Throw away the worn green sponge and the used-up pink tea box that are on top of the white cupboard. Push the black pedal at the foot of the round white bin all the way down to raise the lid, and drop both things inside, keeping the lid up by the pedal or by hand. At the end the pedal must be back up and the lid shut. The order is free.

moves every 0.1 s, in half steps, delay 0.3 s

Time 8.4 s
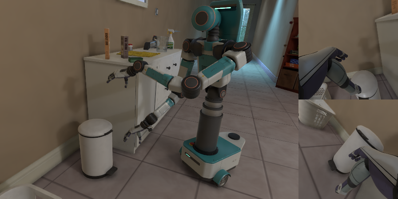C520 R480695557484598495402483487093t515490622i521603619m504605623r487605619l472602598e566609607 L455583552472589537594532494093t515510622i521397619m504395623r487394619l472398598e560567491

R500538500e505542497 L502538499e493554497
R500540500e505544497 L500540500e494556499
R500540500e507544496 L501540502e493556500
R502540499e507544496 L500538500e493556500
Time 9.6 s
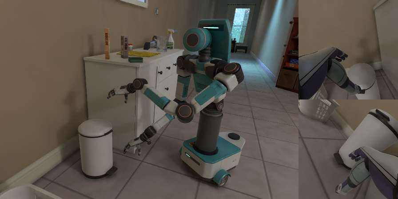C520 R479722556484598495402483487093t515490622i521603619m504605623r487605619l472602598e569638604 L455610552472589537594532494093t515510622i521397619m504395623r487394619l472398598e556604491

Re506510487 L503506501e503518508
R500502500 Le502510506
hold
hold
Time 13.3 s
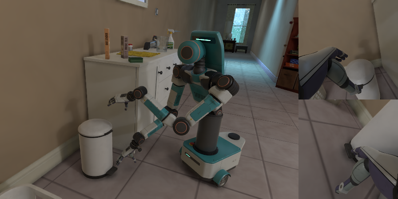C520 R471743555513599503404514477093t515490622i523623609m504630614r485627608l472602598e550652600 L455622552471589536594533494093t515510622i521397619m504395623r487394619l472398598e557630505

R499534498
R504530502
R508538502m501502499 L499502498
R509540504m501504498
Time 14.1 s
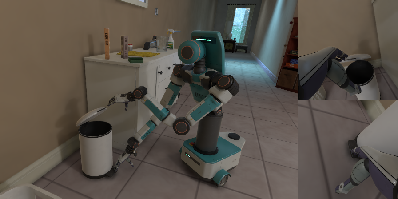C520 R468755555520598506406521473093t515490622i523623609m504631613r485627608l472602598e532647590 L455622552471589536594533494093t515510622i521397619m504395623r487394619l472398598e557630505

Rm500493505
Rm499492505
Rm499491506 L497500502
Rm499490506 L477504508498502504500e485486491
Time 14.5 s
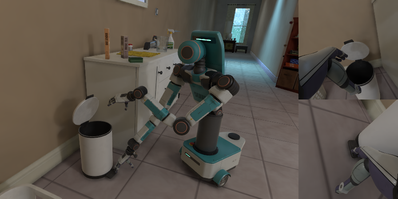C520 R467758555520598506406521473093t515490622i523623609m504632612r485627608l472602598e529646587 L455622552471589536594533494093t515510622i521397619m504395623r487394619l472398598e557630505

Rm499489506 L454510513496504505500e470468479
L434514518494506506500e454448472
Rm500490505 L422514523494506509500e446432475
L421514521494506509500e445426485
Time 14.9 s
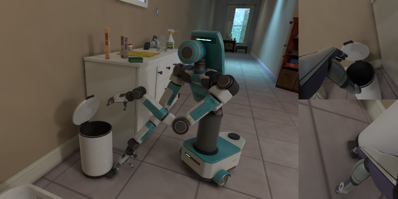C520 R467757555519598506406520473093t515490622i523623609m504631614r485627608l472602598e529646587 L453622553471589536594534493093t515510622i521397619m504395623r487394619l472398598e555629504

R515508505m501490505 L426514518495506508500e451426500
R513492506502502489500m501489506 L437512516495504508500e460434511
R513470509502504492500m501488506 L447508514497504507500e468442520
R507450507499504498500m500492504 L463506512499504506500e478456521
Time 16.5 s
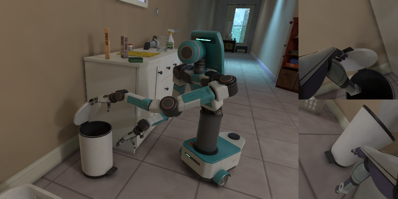C520 R470710565490600502401491496093t515490622i523623609m504630614r485627608l472602598e562651615 L424628561465588531589542483093t515510622i521397619m504395623r487394619l472398598e536600505

R468400525498516534500e512498504
R452408521500516533500e487500499
R435414517500514533500e471506488
R425424512500512531500
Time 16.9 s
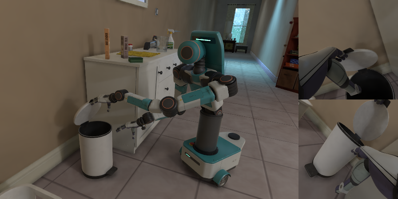C520 R466688572467594504406467508093t515490622i523623609m504630614r485627608l472602598e570649620 L424628561465588531589542483093t515510622i521397619m504395623r487394619l472398598e536601505

R418430509502510529500
R416434506501510528500
R419440506502510525500
R423448506502508522500
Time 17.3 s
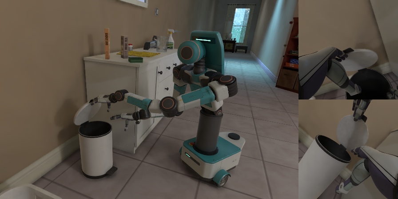C520 R453672575449586507416448517093t515490622i523623609m504630614r485627608l472602598e565650617 L424629561465588531589542483093t515510622i521397619m504395623r487394619l472398598e536601505

R428454510502508518500e443494481 L503498498
R435460517502506511500e443490496 L517494482e506504461
R439462527 L534490464e513504423
R437468531501504502500 L550486445e520498393
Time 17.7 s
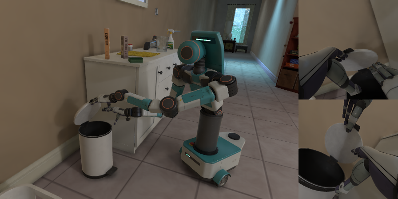C520 R433657577433573513430432522093t515490622i523623609m504630614r485627608l472602598e553651610 L424628560464588531589542483093t515510622i521397619m504395623r487394619l472398598e536601505

R436470533m501501499 L562482437e528484380
R444478531500502500500m501502498 L568484431e536482385
R453486527500502500500m501504498 L565484435e542492402
R467492519m501505497 L551488446e538500429
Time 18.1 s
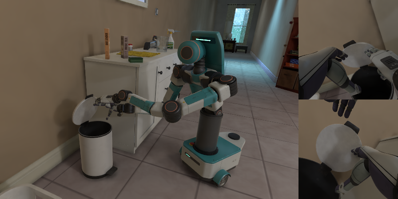C520 R418650583431571516433430523093t515490622i523623609m504628615r485627608l472602598e540649610 L432626551464588531589543483093t515510622i521397619m504395623r487394619l472398598e539601490

R479494511500502500500m500503498 L536490463e528500454
R490496506m499502499 L520492483e514500477
R497498502m499499501 Le505498492
Rm499498502
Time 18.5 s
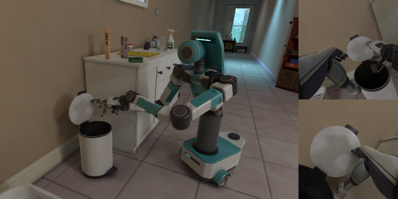C520 R410647587432571517433430524093t515490622i523623609m505631613r485627608l472602598e532646611 L444624540464588531589543483093t515510622i521397619m504395623r487394619l472398598e547600469

Rm500497502
hold
hold
R513486494502504503500t500503500i498478511m500473509r502477512l500499501 L514498481
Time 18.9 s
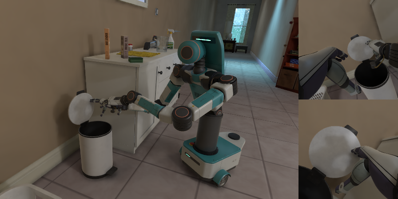C520 R408647588432571518433430524093t515490622i523623609m504632613r485627608l472602598e531645611 L446623537464588531589542483093t515510622i521397619m504395623r487394619l472398598e549599466

R527472490505510508500t500506501m500474509 L529496460500498500500
R543454485507518512500t500501500i498482508r502481509 L544494442
R549444483510524512500t500503501i499493503r501493502 L553494434500498500500e554498435
R553432483512530511500t500510502i499494502m500495501 L561494424499496498500e562494433
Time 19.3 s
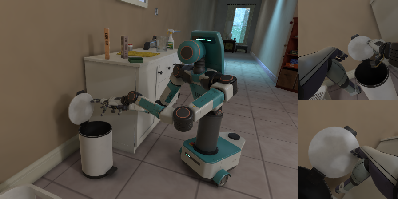C520 R410645588431569520435428525093t515491622i522614615m504618620r486617614l472601599e531645610 L448623535464588531589542483093t515510622i521397619m504395623r487394619l472398598e550600465

R553428486511534510500t500499499i500501500m500499500r500499500e499504449 L562494423499496498500e567492434
R549424488510536505500t500501500i500501500m500499500e478494464 L562492423499496498500
R543424489510536501500t500493498e464488466 L562492423499496498500
R539422494508536497500e451480467 L563490424499496498500
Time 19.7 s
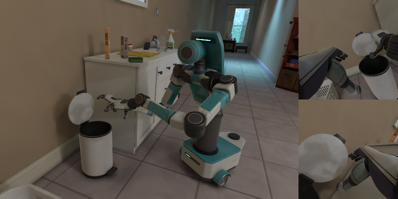C520 R421632585431561538447421531088t515498624i521600620m504603623r488604619l472600599e535648601 L460621519464588530590542485093t515510622i521397619m504395623r487394619l472398598e561600452

R534422498504536495500e446476463 L563490424498496497500
R531420504502536492500e446472451 L562490426498496497500
R528418506500536488500 L559492429499496498500
R524414511497534488500 L551494439499496498500
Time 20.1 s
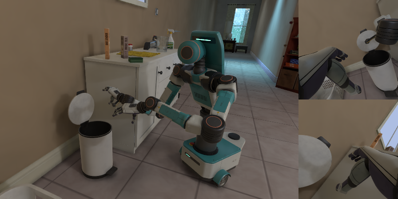C520 R430618584441558557456419537093t515494622i521602620m504603623r487603619l472600599e528646593 L472620504463589528590541488093t515510622i521397619m504395623r487394619l472398598e578597439

R521410518494534487500 L542496450
R518404524493532485500 L529496463499498498500
R515400528489528483500e438432447 L518496477
R512398535485524484500 L510496489
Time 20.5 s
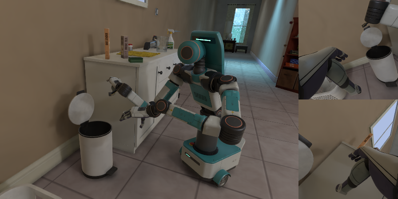C520 R437598586466563570462423551093t515492622i521602620m504603623r487603619l472600599e517639582 L486618488464590526591540490093t515510622i521397619m504395623r487394619l472398598e594593431

R512398537484520486500
R509400544483516487500
R506400546483510487500
R505400549482506490500
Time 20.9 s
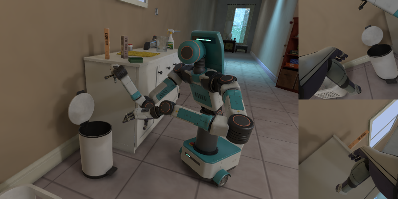C520 R441579592486571569465431563093t515492622i521602620m504603623r487603619l472600599e503624570 L489618483464590525592539491093t515510622i521397619m504395623r487394619l472398598e601590429

R504402552481502493500
R505404556480500494500
R504406559480498494500e469392491
R505408563480496494500e475388494
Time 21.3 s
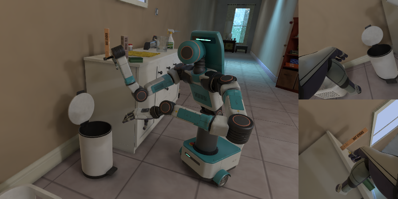C520 R443555602500581558465446576093t515492622i521602620m504603623r487603619l472600599e490604567 L489618483464590525592539491093t515510622i521397619m504395623r487394619l472398598e601590429

R504412566481494496500e482386505
R502416574481492496500e492382505
R503422576481492496500e499380510
R504428581482492497500e506382520
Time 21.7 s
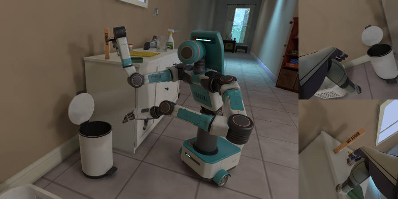C520 R444538613503589546461459583093t515492622i521602620m504603623r487603619l472600599e483580566 L489618483464590525592539491093t515510622i521397619m504395623r487394619l472398598e600590429

R503432588482492497500e511382536
R504438592482492497500
R503446595482492497500
R505456601483492499500
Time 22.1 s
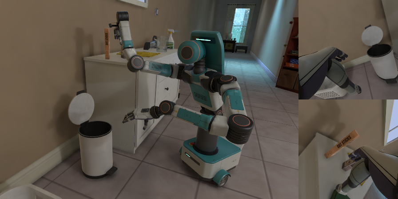C520 R444519632504595530455475586093t515492622i521602620m504603623r487603619l472600599e482553569 L489618483464590525592539491093t515510622i521397619m504395623r487394619l472398598e601590429

R507464602486494500500
R507474604487494499500
R507480602489496498500
R507488590490498499500
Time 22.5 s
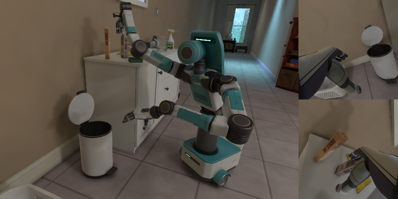C520 R445508653506598517449488585093t515492622i521602620m504603623r487603619l472600599e486531585 L489618483464590525592539491093t515510622i521397619m504395623r487394619l472398598e601590429

R506494574493498500500
R505498553
R504498536498500501500
R501498516
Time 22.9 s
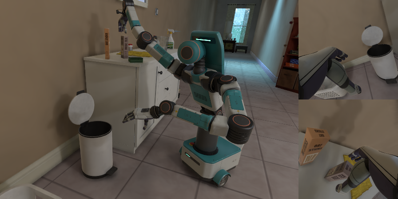C520 R446505673507599508447497585093t515492622i521602620m504603623r487603619l472600599e494518607 L489618483464590525592539491093t515510622i521397619m504395623r487394619l472398598e601590429

hold
hold
hold
hold
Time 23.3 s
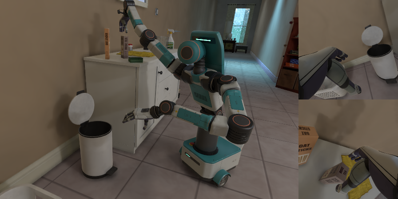C520 R447505680507600507447498585093t515492622i521602620m504603623r487603619l472600599e499514616 L489618483464590525592539491093t515510622i521397619m504395623r487394619l472398598e601590429

hold
hold
R503498501
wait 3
R502526503t500504500i500497501m500497500r500496500l500498501
R503554505t500506500i500496501m500496500r500494500l500497502
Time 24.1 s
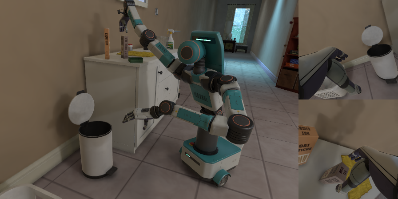C520 R447505679507599507447498585093t515492622i521602620m504603623r487603619l472600599e499514616 L489618483464590525592539491093t515510622i521397619m504395623r487394619l472398598e600590429

R502568506i500496501m500496500
R507562507t500505500i500496501m500496500r500495500
R506546506t500505500i500499500m500496500r500495500l500497501
R501532502t500505500m500496500r500495500l500496502
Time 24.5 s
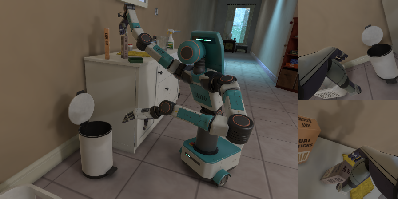C520 R447511680507600507447498585090t515496622i521599620m504601623r487600619l472599600e493520611 L489618483464590525592539491093t515510622i521397619m504395623r487394619l472398598e601590429

R503514501t500505500i500499500m500496500r500495500l500498501
Rt500504500i500495501m500496500r500495500
Rt500503500i500492502m500496500r500495500l501498501
Rt500503500i500490502m500496500r500495500l501496501
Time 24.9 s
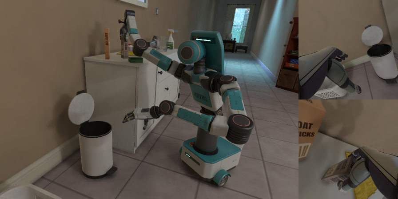C520 R448522681507600507447498585079t515502622i521597621m504595623r488593619l472595602e487530607 L489618483464590525592539491093t515510622i521397619m504395623r487394619l472398598e601590429

Ri500489501m500495500r500495500l501496502
Rt500502500m500495500r500495500
Rt500502500i500495500m500495500r500495500l500501500
Rt500502500i500495500m500495500r500495500l500498501
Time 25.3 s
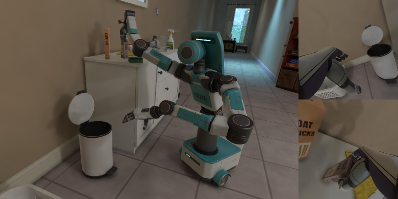C520 R448522681507599507447498585068t515506622i521588623m504591623r488587619l472592603e486531607 L489618483464590525592539491093t515510622i521397619m504395623r487394619l472398598e601590429

Rt500503500i500494500m500495500r500495500l500496501
Rt500499500i500499500m500495500r500495500
Rm500495500r500499500l500497501
Rm500495500r500501500l500501500
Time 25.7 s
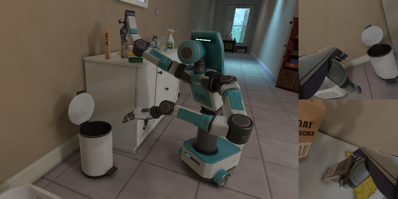C520 R448522681507599507447498585060t515508622i521581623m504584623r488581619l472590604e486531607 L489618483464590525592539491093t515510622i521397619m504395623r487394619l472398598e601590429

Rm500494500
Rt499503500i500498500m500499500r500499500l500498501
R502498499t500508500i500496500m500499499r500499500l500494502
R503484493t500513499i500493500m500498499l500491502
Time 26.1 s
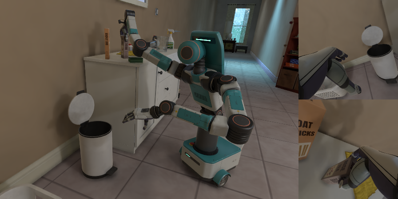C520 R448522681507599507447498585059t516506622i521580623m504579623r487580619l472587605e486531607 L489618483464590525592539491093t515510622i521397619m504395623r487394619l472398598e601590429

R505470482t500513499m500496499r500498500l500491502
R504462457498500501500t500513499i500490500m500493499l500493501
R498464433497500502500t500512498l500494501
R492472413495500503500i500490499m500493499
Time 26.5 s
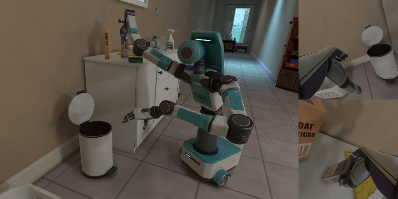C520 R448520680507599507447498585056t516509623i521580623m504580623r487580619l472581607e487530607 L489618483464590525592539491093t515510622i521397619m504395623r487394619l472398598e601590429

R489482400495500503500t500513498r500498500
R483492395495500503500e499498423
R480496394492500503500e511490413
R480496397492500503500e515490419
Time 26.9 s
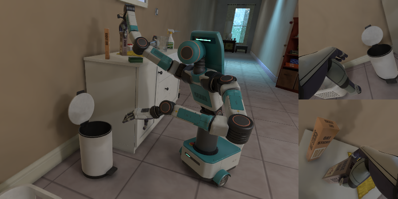C520 R447514664505600504447499585055t516510623i521579623m504579623r487580620l472574608e487527599 L489618483464590525592539491093t515510622i521397619m504395623r487394619l472398598e601590429

R476498399495500503500e515494427
R470508400495500503500e516500428
R467520403
R467542414496500500500t498512498r500497500
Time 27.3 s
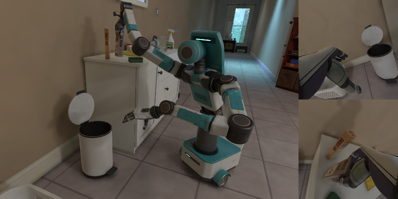C520 R444513644503600500447501585055t516510623i521579623m504579623r487580620l472573608e489526582 L489618483464590525592539491093t515510622i521397619m504395623r487394619l472398598e601590429

R467564426
R472576437498500501500
R475584445
R477590453
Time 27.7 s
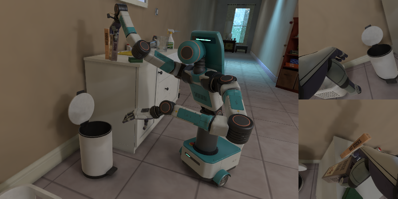C520 R435520621501600497447503585055t516510623i521579623m504579623r487579620l472573608e490530568 L489618483464590525592539491093t515510622i521397619m504395623r487394619l472398598e601590429

R478592455e505572452
R482594457e503582463
R483594459e495598482
R481598462e494604494
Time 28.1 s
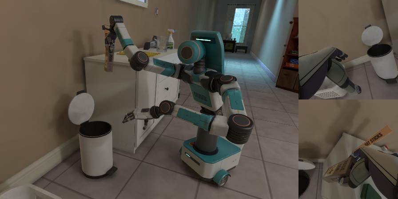C520 R430540609501600497447503585055t516510623i521579623m504579623r487579620l472573608e489546556 L489618483464590525592539491093t515510622i521397619m504395623r487394619l472398598e601590429

R483596461e502598496
R485594462e507596500
R485596462e509594506
R485598465e514590510
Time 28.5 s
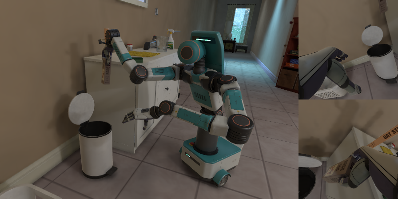C520 R426561600501600497447503585055t516510623i521579623m504579623r487579620l472573608e489567551 L489618483464590525592539491093t515510622i521397619m504395623r487394619l472398598e601590429

R485596465e518582510
R486596464e521576511
R485600462e524574511
R485598465e525568513
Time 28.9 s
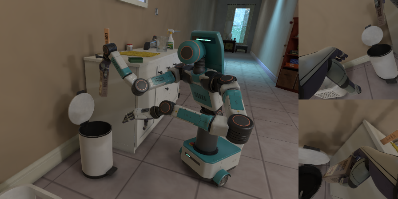C520 R422580592501600497447503584055t516510623i521579623m504579623r487579620l472573608e491588551 L489618483464590525592539491093t515510622i521397619m504395623r487394619l472398598e601590429

R486596466e524562516
R486598466e524558523
R486598464e525550517
R488596465e524540508
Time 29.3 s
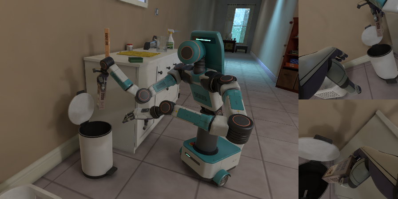C520 R419605583501600497447503585055t516510623i521579623m504579623r487579620l472573608e496604554 L489618483464590525592539491093t515510622i521397619m504395623r487394619l472398598e601590429

R488592465e519536514
R488580470498500501500e514528515
R490566476
R494546483
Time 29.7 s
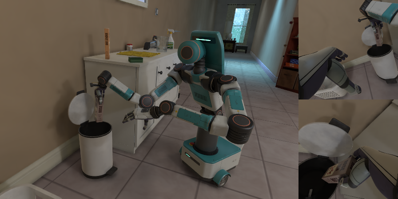C520 R415627575501600497447503584055t516510623i521579623m504579623r487579620l472573608e502615557 L489618483464590525592539491093t515510622i521397619m504395623r487394619l472398598e601590429

R497530488
R498514494t497513497i499491500
hold
hold
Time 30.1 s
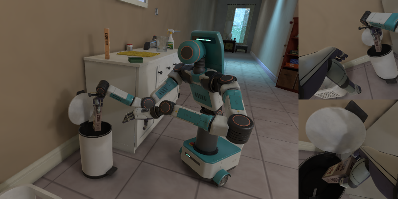C520 R413640570501600496447504585055t516510623i521579623m504579623r487579620l472573608e504619559 L489618483464590525592539491093t515510622i521397619m504395623r487394619l472398598e601590429

hold
R501500502t499509498i500493499m500495499r501498500
R501502502t500503500i500498500m500498500r500499500
Rt500499500i500501500m500501500r500501500
R501496502l500501500
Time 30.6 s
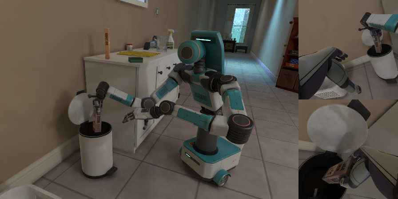C520 R413642570501600496447504584055t515510623i520580623m504580623r487580620l472573608e505620559 L489618483464590525592539491093t515510622i521397619m504395623r487394619l472398598e601590429

R509478506499502498500i500501500m500501500r500501500l500502500
R517456513501504497500t500499500i500501500m500501500r500501500
R524434520502506496500t500497499i500503500m500503499r500503500l500504499
R533422526504508495500t500494499i500507500m500508500r500508500l500508498
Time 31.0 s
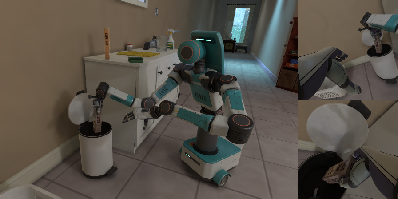C520 R413642570501600496447504584058t515508623i520581623m504581623r487580620l472573608e505620559 L489618483464590525592539491093t515510622i521397619m504395623r487394619l472398598e601590429

R538412530504508495500t500494499i500510499m500510500r500511500l500513497
R540406529504508495500t500493499i500512498m500511500r500512500l500515495
R540404529503508493500t500493500i500512498m500511500r500509500l501511496
R540402529503506493500t500491500i501511497m500511500r500510500l500511496e477464493
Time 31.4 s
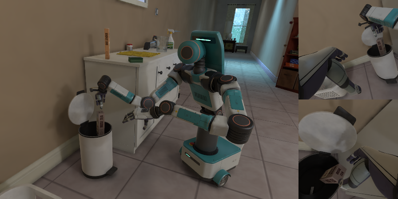C520 R418632573503600497450504586062t515506623i521583623m504583623r487583620l472577607e503618558 L489618483464590525592539491093t515510622i521397619m504395623r487394619l472398598e601590429

R540402529501506494500t500491500i501508498m500510500r500511499l500508496e482452471
R541402528501506494500l499508496e486440459
R541404528504506495500e487436461
R541404531504506495500e487432468
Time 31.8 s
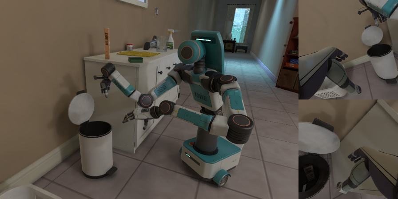C520 R426612580506600499455503589084t515498622i521597621m504597623r487596620l473592603e499612558 L489618483464590525592539491093t515510622i521397619m504395623r487394619l472398598e601590429

R539404532502504496500e485432476
R540404534502504496500e482430483
R542408537502504496500e482432490
R543410542502504496500e483432499
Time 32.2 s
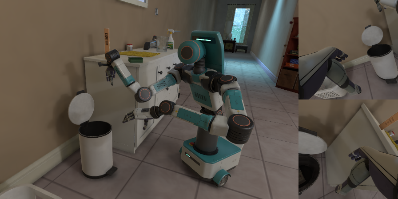C520 R437588587510600501460503592093t515490622i522603619m504604623r487606619l472601599e496599550 L489618483464590525592539491093t515510622i521397619m504395623r487394619l472398598e601590429

R544410548503504498500e481434507
R545414549503504498500e481438515
R547424556e484434512
R551428565502504499500e491432508
